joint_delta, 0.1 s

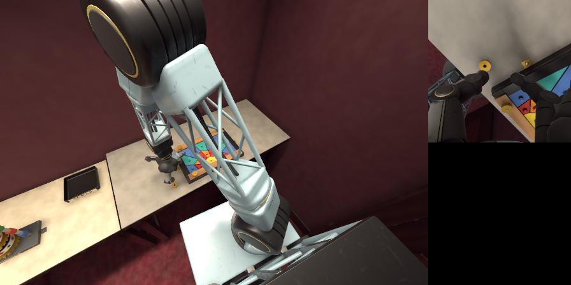R joints -37 26 -10 135 12 19 47, 462 210 932, 1 -1 -100, 87 -50 1, 39, tips 0 -32 175, 30 125 157, 0 30 178, -30 125 157. Torso joints 561. Base. Head -24 52. Camera 10 174 1705, 57 -25 -79, -40 -92 0

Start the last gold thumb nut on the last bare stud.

R522512556523441459379501t500499500i500500501m500500500r500501500 B500500500
